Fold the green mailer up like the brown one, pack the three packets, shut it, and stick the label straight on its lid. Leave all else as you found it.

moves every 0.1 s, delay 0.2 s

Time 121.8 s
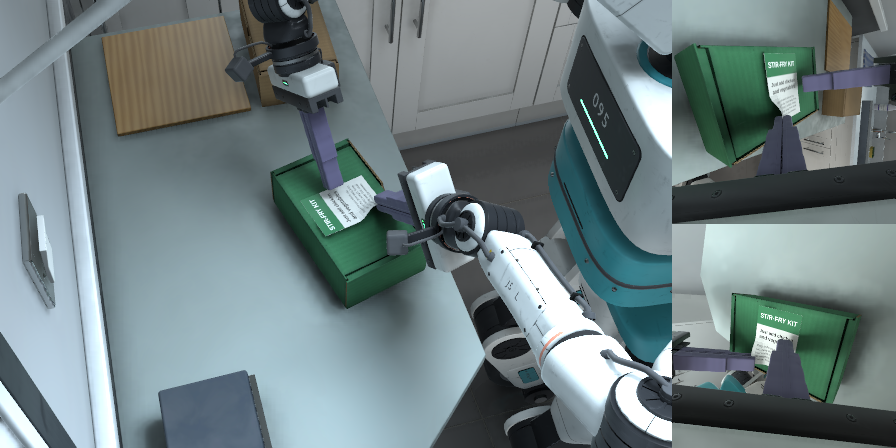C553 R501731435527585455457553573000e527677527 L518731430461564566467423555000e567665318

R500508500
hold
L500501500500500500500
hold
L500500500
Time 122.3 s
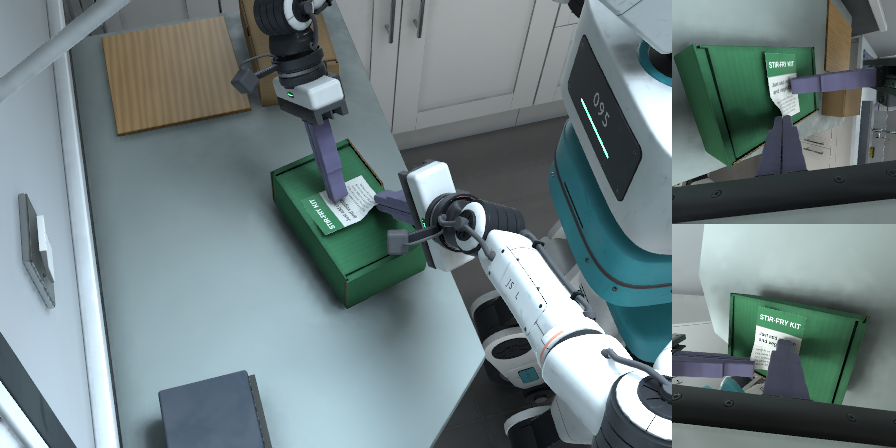C553 R502734434527585454457553573000e527678526 L517731431461564566467423555000e567665318

L500500500500500500514
hold
hold
hold
hold
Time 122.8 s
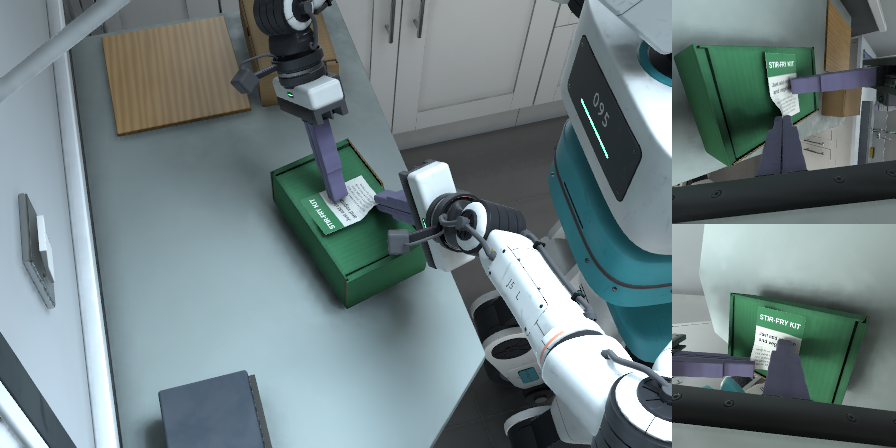C553 R502734434527585454457553573000e527679527 L518731431460564566467423555000e567665318

hold
L499500499500500500504
L502499495
L505498490500500500504e511495493
L507496486
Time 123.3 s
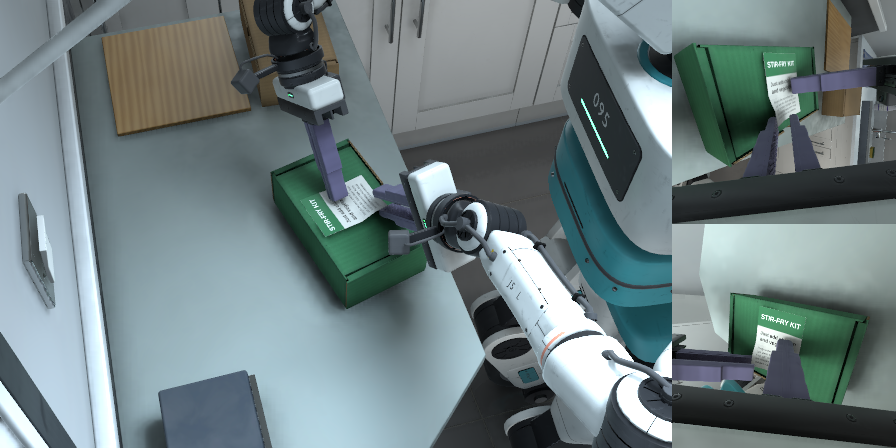C553 R502734434527585454457553573000e527679526 L518731430461564566467423555018e567665318

L508494485500500500504
L509493484
L508492485
L505495491
hold
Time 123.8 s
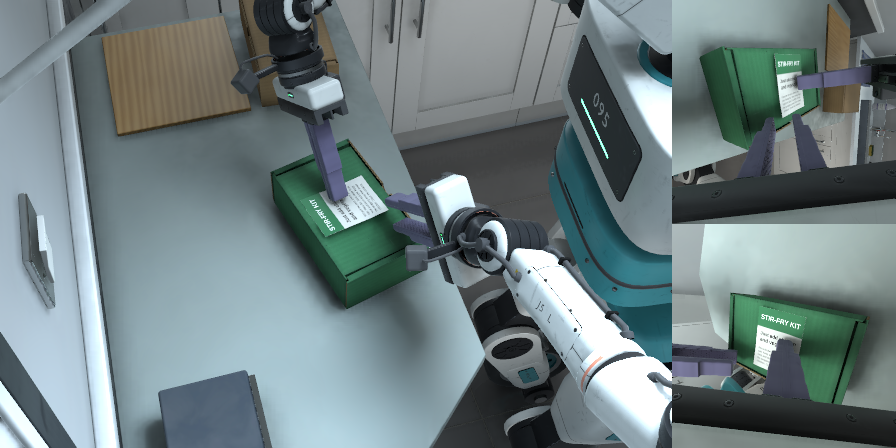C553 R502734434527585454457553573000e527679527 L522728422460564566467423555026e576663312

L499501500
hold
R499504501 L498501502500500499474
R499497501 L489500510
R498489503 L480500518
R493488511 L477501523e473493523
